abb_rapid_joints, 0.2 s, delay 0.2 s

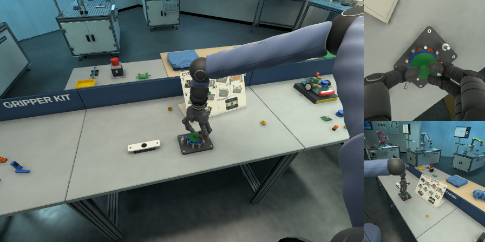R joints 100 41 -117 110 -68 0 -63, 704 -228 77, 0 0 -100, -76 -65 -1, 17, tips 0 -22 159, 15 17 161, -15 17 161. Torso joints 794. Base. Head -13 44. Camera 137 -25 753, 70 -16 -70, -23 -97 0
MoveAbsJ [99.8,40.7,-117.3,110.2,-67.7,-0.5,-62.5], vmax, fine, tool0;
g_MoveTo 16.7;
Set_thumb [0.0,-22.0,159.0];
Set_index [15.2,17.3,160.5];
Set_middle [-15.2,17.2,160.8];
Set_torso [794.0];
Set_base [0.0,0.0,0.0];
Set_head [-13.1,44.1];

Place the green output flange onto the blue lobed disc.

MoveAbsJ [99.7,40.6,-117.4,110.2,-67.7,-0.5,-62.6], vmax, fine, tool0;
g_MoveTo 32.7;
Set_thumb [0.0,-31.2,159.0];
Set_index [15.2,28.4,160.5];
Set_middle [-15.2,28.4,160.7];
